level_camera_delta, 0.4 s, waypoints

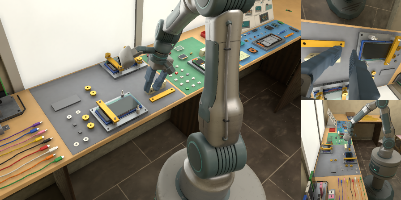R 35 690 808, -22 97 -12, -87 -25 -44, 26. Base. Camera 760, 4 68 73, 100 -6 0

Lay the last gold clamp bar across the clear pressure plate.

R527500521500572499500
